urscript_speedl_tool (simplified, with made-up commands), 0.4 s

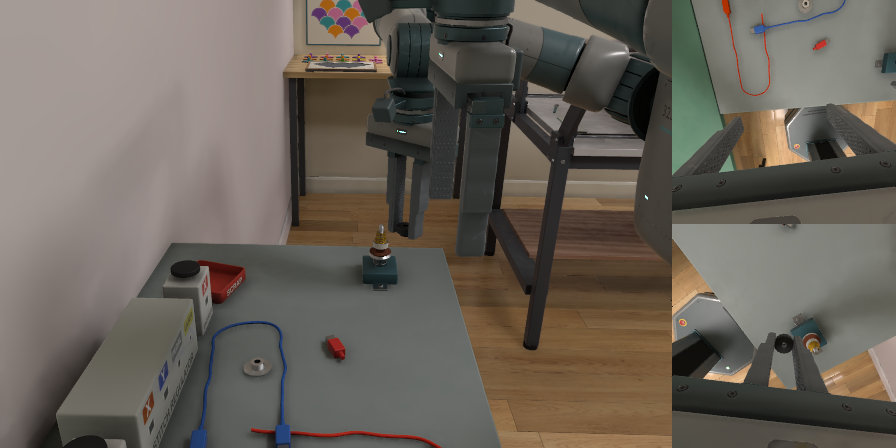R 108 372 838, -1 100 0, -74 -1 67, 26. L 119 230 554, 0 100 0, -3 0 100, 128. Camera 483, 0 40 92, 100 -1 0

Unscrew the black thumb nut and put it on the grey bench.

right: speedl(in_tool([0.009, -0.042, 0.168, -0.02, -0.02, 0.56]), a=5)
right: rq_move(223)
left: speedl(in_tool([0.000, -0.001, 0.000, 0.00, 0.00, 0.00]), a=5)
left: rq_move(0)
